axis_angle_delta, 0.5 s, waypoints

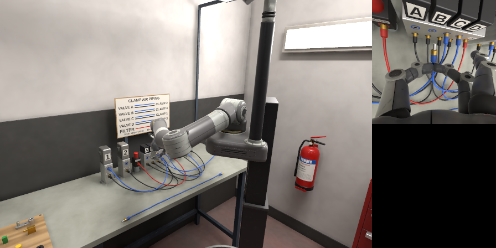R 520 -104 127, 18 -42 -89, -49 -82 29, 0, tips 0 -13 159, 30 95 176, 0 7 162, -30 94 176. Base. Camera -36 1106 720, 29 -92 -27, -95 -30 2

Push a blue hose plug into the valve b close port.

position: 1.4 -0.7 -2.4; rotation: -0.57 0.46 0.68 0.6; thumb: 0.0 2.2 -1.6; index: 0.0 -0.1 0.0; middle: 0.0 -3.3 -2.8; ring: 0.0 0.0 0.0
base: 0.0 0.0 0.0
